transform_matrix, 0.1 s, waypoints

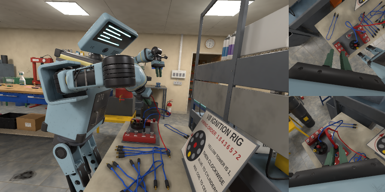R 382 5 273, 38 60 -71, 85 -53 1, 13. L 446 343 440, 17 -20 -96, -77 -64 0, 21. Base. Camera 417 -860 455, -7 98 -16, 100 8 5
right matrix: 0.370 0.850 0.375 0.382 0.606 -0.527 0.595 0.005 0.704 0.007 -0.711 0.273; gripper: 0.013
left matrix: 0.620 -0.766 0.166 0.446 -0.739 -0.642 -0.204 0.343 0.263 0.004 -0.965 0.440; gripper: 0.021
base: 0.000 0.000 0.000

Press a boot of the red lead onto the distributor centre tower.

right matrix: 0.364 0.854 0.373 0.360 0.606 -0.521 0.601 0.052 0.707 0.007 -0.707 0.259; gripper: 0.000
left matrix: 0.620 -0.767 0.167 0.446 -0.739 -0.642 -0.205 0.343 0.264 0.004 -0.964 0.441
base: -0.001 0.000 0.000
